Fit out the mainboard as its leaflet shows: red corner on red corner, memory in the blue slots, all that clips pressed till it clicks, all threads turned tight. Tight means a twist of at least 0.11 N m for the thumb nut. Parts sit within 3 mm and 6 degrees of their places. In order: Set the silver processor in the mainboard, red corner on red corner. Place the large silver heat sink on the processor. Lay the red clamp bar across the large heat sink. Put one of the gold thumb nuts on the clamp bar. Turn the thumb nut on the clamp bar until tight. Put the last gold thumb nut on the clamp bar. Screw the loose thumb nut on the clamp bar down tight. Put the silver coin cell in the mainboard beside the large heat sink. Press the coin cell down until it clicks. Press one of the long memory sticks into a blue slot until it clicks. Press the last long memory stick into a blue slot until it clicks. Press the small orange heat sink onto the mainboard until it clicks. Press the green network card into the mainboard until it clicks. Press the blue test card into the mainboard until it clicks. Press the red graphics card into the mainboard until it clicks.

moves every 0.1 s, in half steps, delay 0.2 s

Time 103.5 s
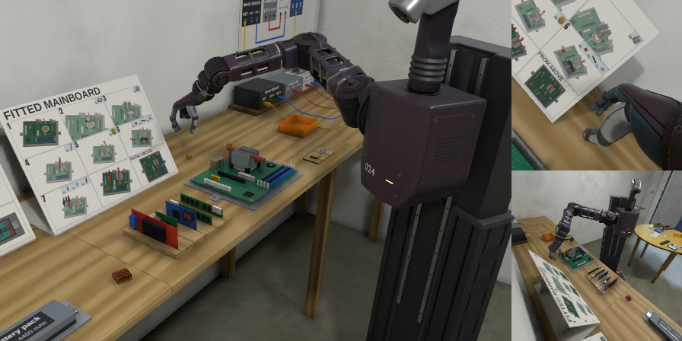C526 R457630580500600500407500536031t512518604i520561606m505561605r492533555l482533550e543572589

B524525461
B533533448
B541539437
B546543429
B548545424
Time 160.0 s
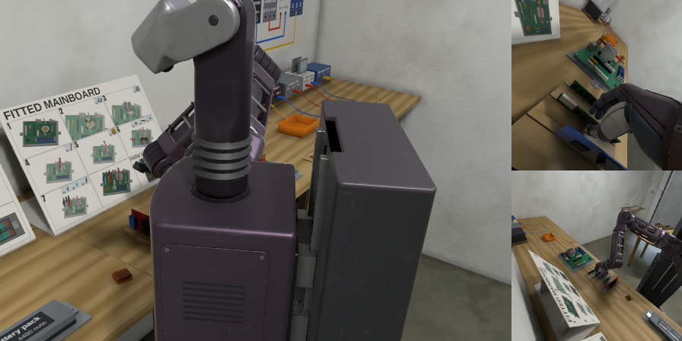C526 R469652506503600505555495583015t513525605i520553606m505553606r492534556l482533550e503562484

Rt500506500i500493500m500494500
Rt500505500i500494500m500494500
Rt500506499i500495499m500495499
Rt500506498i499496498m500498498r500500499
Rt501511496i498495498m500497497r500500498l501500498
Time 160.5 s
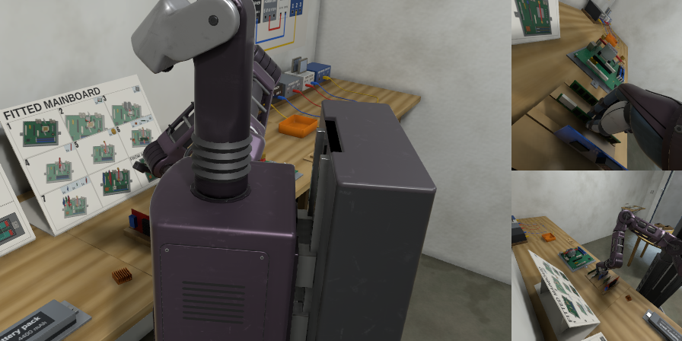C526 R469652506503600505555495583001t513531606i521545606m505545607r492534556l482533550e503562484

Rt501514494i498494497m500495496r500500497
Ri498493497
Rt501512495m499494497r500500498l501500498
Rr500500498
R498492498
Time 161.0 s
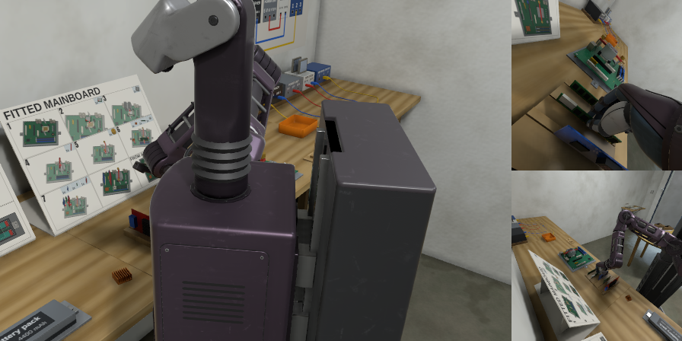C526 R469652506503600505555495583000t513533604i520545606m506545605r492533553l483533548e503562484

R498476498r500500498l500500498e497476493
R498452498e495450485
R498428498e493426472
R483420493500488500500r500500498l500501498e487416463
R460426486498472500500e475420461
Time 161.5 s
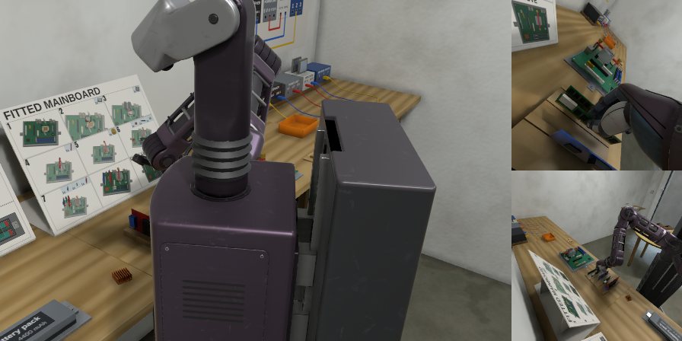C526 R469643506503600505555494583000t513533604i520545606m505545605r492533551l482533546e502553481

R439442480498458500500e477444471
R431458479498454500500r500501499l500501499e487470483
R429470477498452500500
R431474479498452502500
R431474477498452502500
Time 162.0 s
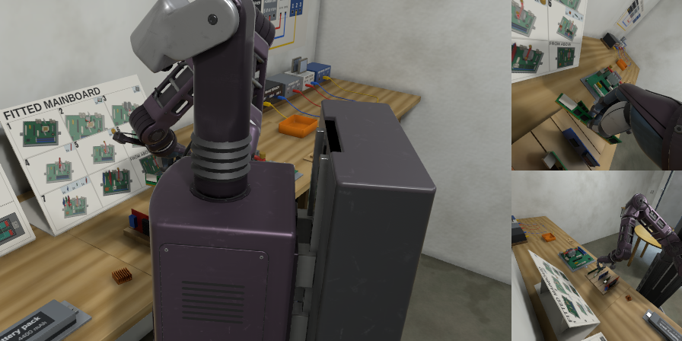C526 R454629502502600504520495598000t513533604i520545606m505545605r492534548l482534543e498540475

R431474477500452502500m500495498r500501499l500501499
R431478477500452502500e501510506
R433482477498452500500
R441492481498458500500
R454510483498470502500m500494497r499501499
